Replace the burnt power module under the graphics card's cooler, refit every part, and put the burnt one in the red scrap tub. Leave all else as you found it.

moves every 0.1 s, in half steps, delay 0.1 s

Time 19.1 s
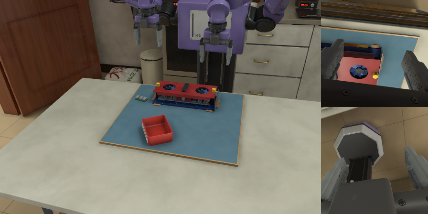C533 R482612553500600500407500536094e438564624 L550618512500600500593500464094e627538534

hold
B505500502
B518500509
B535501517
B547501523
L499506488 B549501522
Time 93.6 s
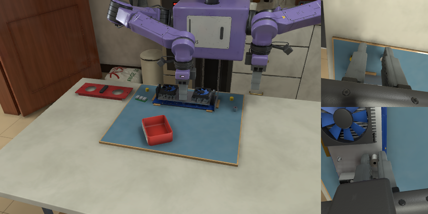C533 R516643486500600500493500400015e455572541 L581627474500600500471500404027e657568509

R502500502502336500500
R502500502502334498500e488560492
R502500502500334498500e491558494
R502500502502334498500
R502500502500336498500e497560492
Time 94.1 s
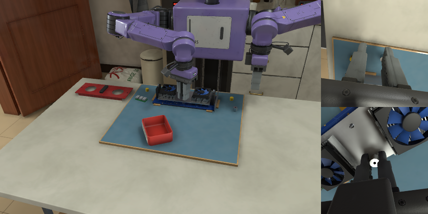C533 R516643486500600500584500446015e452583539 L581627474500600500471500404027e657568509

R502500502500336498500
R502500502500336498500e497562496
R502500502502334498500
R500500502502334500500e504562497
R500500502502342500500
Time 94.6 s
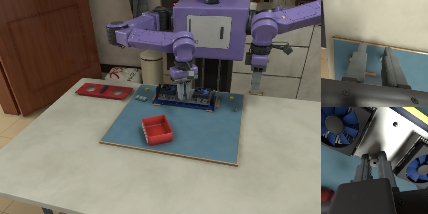C533 R516643486500600500588500547015e452593538 L581627474500600500471500404027e657568509

R500500502500382500500
hold
hold
hold
hold
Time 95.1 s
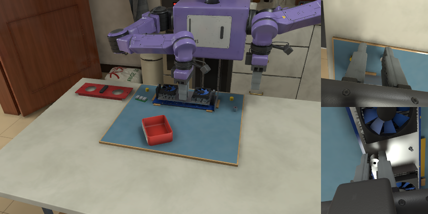C533 R517643486500600500535500594015e452600538 L581627474500600500471500404027e657567509

hold
R500500500500500500510
R500500500500500500506
hold
hold
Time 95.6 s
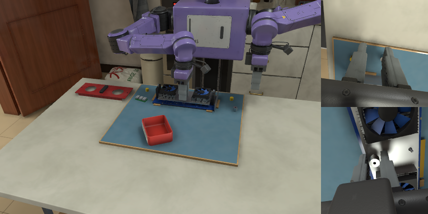C533 R517643486500600500534500594021e452600538 L581627474500600500471500404027e657567509

R500500500500508500500
R500500500500546500500e498490500
R500498500500592500500
R500500500500632500500e493458505
R500498500500652500500
R500500502500660500500e498448502
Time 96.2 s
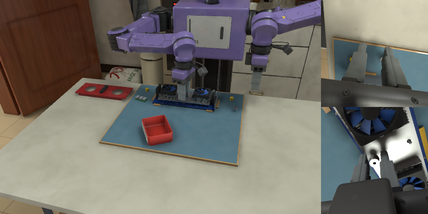C533 R517643486500600500564500577021e452597538 L581627474500600500471500404027e657568509

R500498500500664500500
R498498500500664500500e499446506
R498498500500664500500
R498500500500664500500e505448505
R500500500500664500500
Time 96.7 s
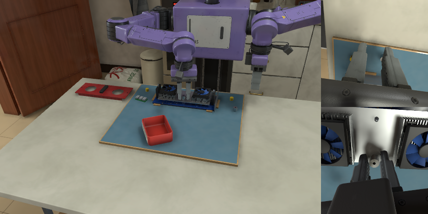C533 R517643486500600501599500483021e452587539 L581627474500600500471500404027e657568509

R500500500500664502500e509448506
R500500500500664502500
R500498500500664502500e516444507
R500498500500664502500
R500498500500664500500e520444509
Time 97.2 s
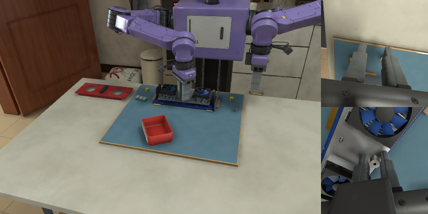C533 R517643486500600501533501406021e454576540 L581627474500600500471500404027e657568509

R500500500500664500500
R500500500500664500500e524446510
R500500500500664502500
R500500500500664502500e532444511
R500498500500664502500
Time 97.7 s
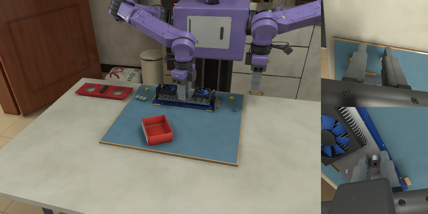C533 R517643486500600501434501425021e458566542 L581627474500600500471500404027e657568509

R498498500498664500500e541444513
R498498500498664500500
R498500500500664500500e549444516
R500500500500664500500
R500500500500664500500e559448514
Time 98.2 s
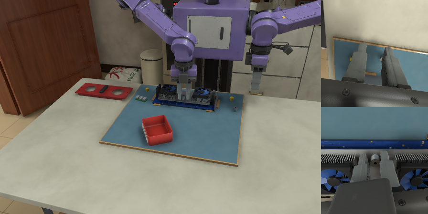C533 R517643486500600500402500521021e467554544 L581627474500600500471500404027e657568509

R500498500500656502500
R498498500500616500500
R498498500500570500479
hold
hold
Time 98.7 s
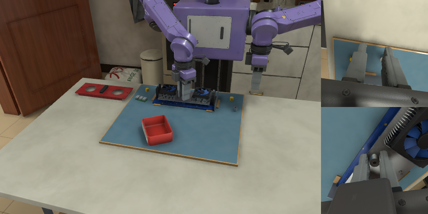C533 R517643486500600500456500590015e477546547 L581627474500600500471500404027e657568509

hold
R500500500500492500500
R500500500500452500500e475516494
R500500500500406500500
R500500500500366500500e441544486
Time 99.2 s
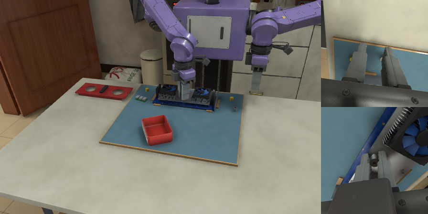C533 R517643486500600501456500590015e477546547 L581627474500600500471500404027e657568509

R500500500500346498500
R500500500500340498500e436558485
R500500500500338498500
R500500500500336498500e447564485
R502500500500336498500
